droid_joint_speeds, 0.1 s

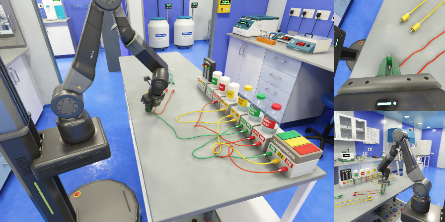R joints 4 37 102 33 55 -132, 416 20 16, -13 45 -88, 96 27 0, 13. Torso joints 469. Base. Camera 125 -812 547, 37 77 -53, 90 -44 -2

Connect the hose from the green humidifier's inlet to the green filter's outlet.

[0.00, -0.14, -0.01, -0.05, 0.12, 0.10, 1.00, 0.001, 0.000, 0.000, 0.00]
